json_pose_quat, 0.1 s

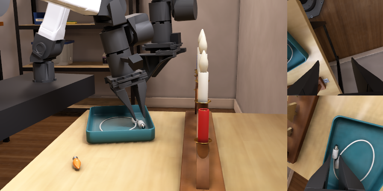R 428 98 35, 23 8 -97, -82 -52 -24, 19. L 392 299 87, 6 2 -100, 5 100 2, 75. Camera 675 -632 257, -30 93 -23, 95 30 -1
{"right": {"position": [0.428, 0.098, 0.035], "rotation": [0.091, -0.867, 0.482, -0.083], "gripper": 0.019}, "left": {"position": [0.392, 0.299, 0.087], "rotation": [0.028, 0.027, 0.999, 0.011], "gripper": 0.075}}

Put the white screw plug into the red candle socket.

{"right": {"position": [0.430, 0.095, 0.033], "rotation": [0.088, -0.865, 0.487, -0.080]}}
